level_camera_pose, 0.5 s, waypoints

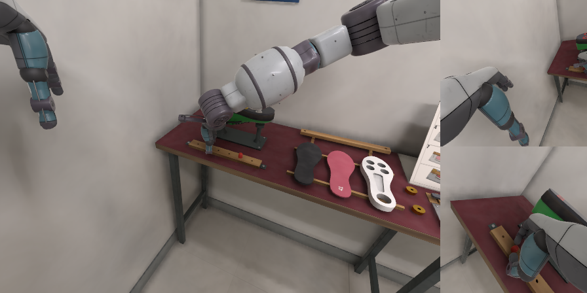R -23 486 683, 1 100 0, -1 0 100, 13, tips 24 34 133, 26 82 135, 9 54 93. L -292 161 351, 0 100 0, 51 0 -86, 119, tips 21 13 152, 30 -130 154, 6 -130 154. Base. Camera 497, 2 58 82, 100 -4 0
R494621421501600500499500600013t500500500i500500500m500500500 L427540338500600500551500414119t500500500i500500500m500500500 B500500500

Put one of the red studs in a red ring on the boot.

R494622421501600500499500600004t500505500i500492501m500500499
